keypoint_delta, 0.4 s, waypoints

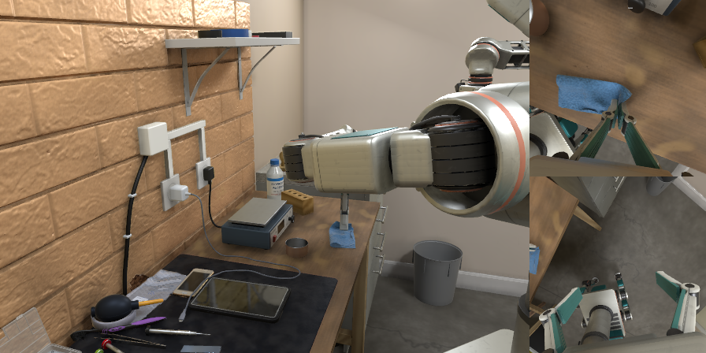R 618 308 1276, 0 100 0, 91 0 42, 144. L 233 544 1250, -1 100 -7, 18 7 98, 2. Camera 560, -1 29 96, 100 3 0

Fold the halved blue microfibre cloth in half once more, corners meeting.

R500500500496500498504500502 L495476468506496538507503547
